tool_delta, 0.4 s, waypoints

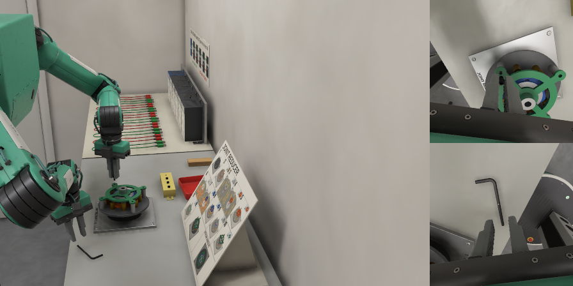R -394 780 1234, 9 99 10, -74 13 -66, 22. L -337 717 1514, 0 100 0, 95 0 -32, 8. Base. Camera 843, 0 37 93, 100 -1 0

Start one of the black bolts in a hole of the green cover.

R500500500 L501499502500500500492 B500500500
